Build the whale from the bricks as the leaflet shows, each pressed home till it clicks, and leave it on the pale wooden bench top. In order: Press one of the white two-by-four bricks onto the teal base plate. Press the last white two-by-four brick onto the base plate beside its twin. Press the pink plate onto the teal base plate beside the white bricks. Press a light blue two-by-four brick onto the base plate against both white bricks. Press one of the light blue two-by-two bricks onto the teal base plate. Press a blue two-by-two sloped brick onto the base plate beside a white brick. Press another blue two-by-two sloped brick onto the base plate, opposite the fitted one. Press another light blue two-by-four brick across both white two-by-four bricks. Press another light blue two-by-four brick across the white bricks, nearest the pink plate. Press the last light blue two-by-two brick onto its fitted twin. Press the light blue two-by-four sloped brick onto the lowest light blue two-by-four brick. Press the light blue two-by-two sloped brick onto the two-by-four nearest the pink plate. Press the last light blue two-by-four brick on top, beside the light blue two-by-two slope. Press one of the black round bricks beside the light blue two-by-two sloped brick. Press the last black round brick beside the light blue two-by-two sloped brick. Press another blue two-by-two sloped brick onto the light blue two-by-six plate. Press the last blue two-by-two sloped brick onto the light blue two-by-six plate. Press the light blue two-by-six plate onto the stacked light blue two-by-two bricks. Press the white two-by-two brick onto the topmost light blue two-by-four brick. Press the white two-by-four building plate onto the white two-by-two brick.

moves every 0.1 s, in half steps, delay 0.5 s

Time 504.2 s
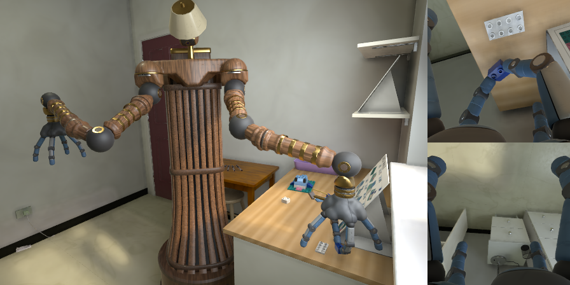C511 R298569549500600500526500404195t500390679i609500679m500609679r391500679e378539499 L600624431500600500512500599025t500523677i618500676m500478678r383500676e526531501

L485434514500494500500e476470492
L471438526502488501500e457474498
L451444541502480501500e432480505
L436450555500472500500e413486511
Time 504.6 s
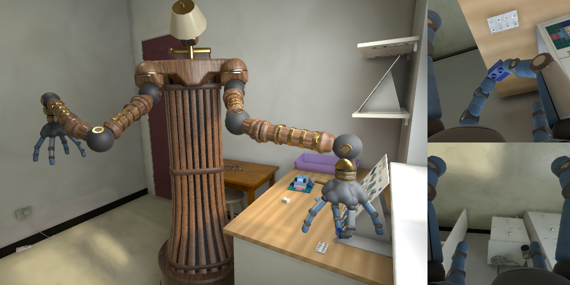C511 R298569549500600500526500404195t500390679i609500679m500609679r391500679e378540499 L600609431500600500512500599025t500523677i615500677m500478678r384500676e522525499

L429460565502466501500e408490518
L431470569503464500500e412494523
L438480569503462500500e420496526
L445486566503462502500e433496525
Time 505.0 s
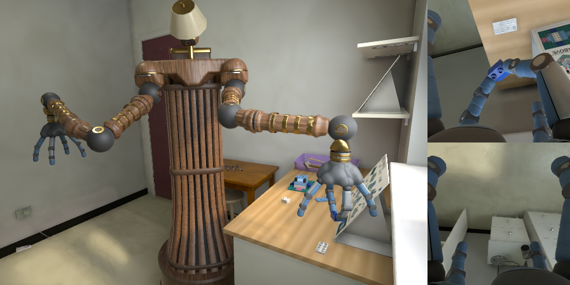C511 R298569549500600500526500404195t500390679i609500679m500609679r391500679e378539499 L594596436500600499503501600025t500523677i615500677m500478678r384500676e510518499

L454492563503462502500e444498524
L462496559502462501500e449498523
L470500559502462501500e458500521
L475502559502462501500e463502520
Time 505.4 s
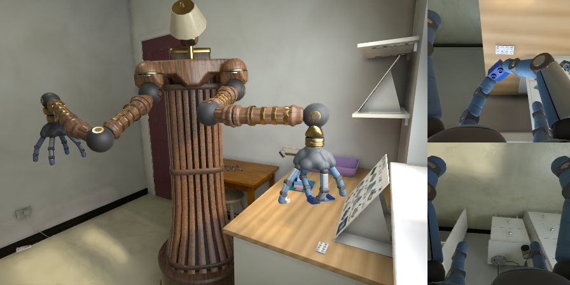C511 R298569549500600500526500404195t500390679i609500679m500609679r391500679e378539499 L578588451501600499476501597025t500523677i615500677m500478678r384500676e489516505

L483504554502462501500e471500516
L490506552502462501500e479500512
L498508550502462501500e483500510
L504508550503464500500e490502507
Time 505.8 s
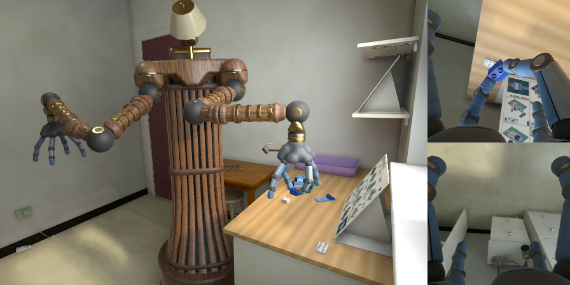C511 R298569548500600500526500404195t500390679i609500679m500609679r391500679e378540499 L570587464500600499449501586025t500523677i615500677m500478678r384500676e476516511

L508510547502464501500e495502504
L511510547502462501500e503502500
L517510544502462501500e504504498
L523510544500464500500e508504496
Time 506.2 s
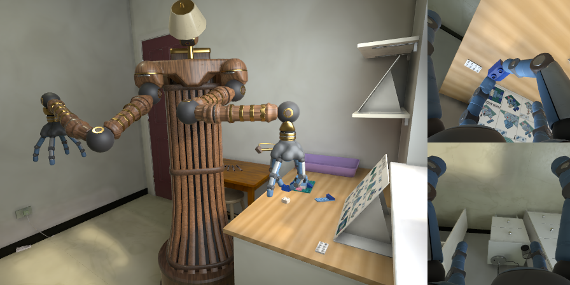C511 R298569549500600500526500404195t500390679i609500679m500609679r391500679e378540499 L567588475500600499426501567025t500523677i615500677m500478678r384500676e470515514

L528512543500464500500e513502492
L530512541502464501500e518500488
L534512542500462500500e524504488
L538512540500462500500e525504486
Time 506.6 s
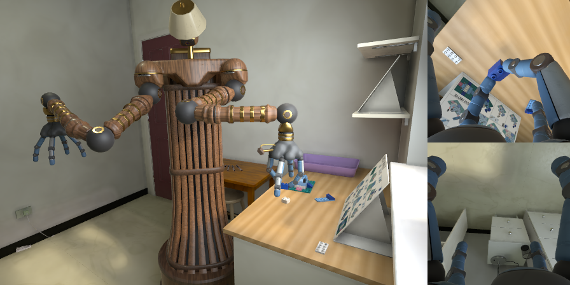C511 R298569549500600500526500404195t500390679i609500679m500609679r391500679e378540499 L569591485500600500410500543025t500522677i615500677m500478678r384500676e470516515

L539512538500462500500e532502483
L544512539500464500500e536500481
L545512537500464500500e537504482
L548512537500462500500e540506482
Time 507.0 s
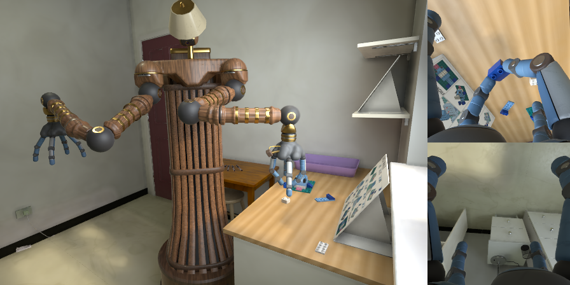C511 R298569549500600500526500404195t500390679i609500679m500609679r391500679e378539499 L575593494500600500401500516025t500522677i615500677m500478678r384500676e474516512

L549514538501462498500e544506483
L550514536501464498500
L549512535500464500500t500478487m501530480
L550514536500462500500
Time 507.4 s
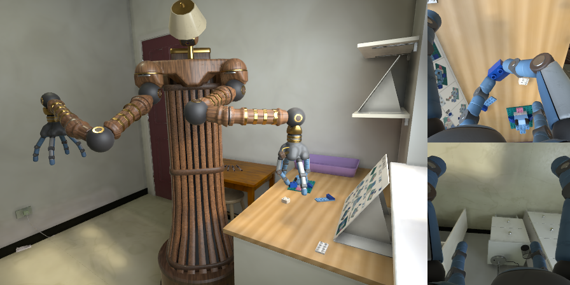C511 R298569549500600500526500404195t500390679i609500679m500609679r391500679e378539499 L586597503500600499401500483025t500523677i615500677m500478678r384500676e482516508

L552514535500462500500
L552516535500464500500
L552516535500464500500
L550516536500464500500e555500488
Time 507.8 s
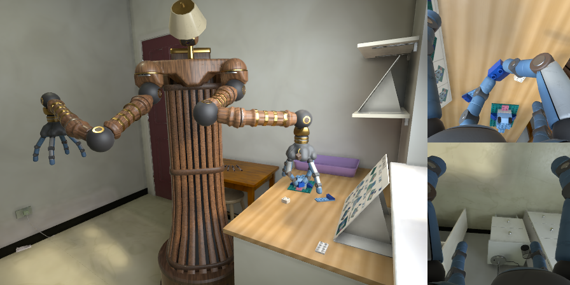C511 R298569549500600500526500404195t500390679i609500679m500609679r391500679e378539499 L595599509500600500409500459025t500522677i615500677m500478678r384500676e493517504

L550516536500462500500e557498489
L550518536498462499500e555504492
L548520537500464497500e552508496
L545522537501464498500
